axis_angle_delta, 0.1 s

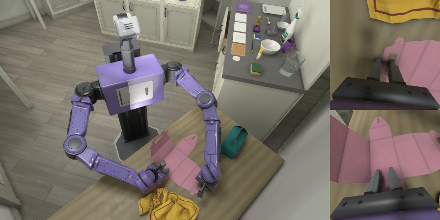R 496 25 840, -32 64 -70, 89 45 0, 24. L 653 180 832, 0 0 -100, -89 -45 0, 24. Base. Camera 867 -153 1916, -55 24 -80, 37 93 3

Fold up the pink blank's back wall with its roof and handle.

right position: 0.0 0.1 -0.5; rotation: -0.97 0.15 0.19 0.4
left position: 0.1 0.0 -0.3; rotation: -0.52 0.67 0.53 0.1; gripper: 2.1
base: 0.0 0.0 0.0
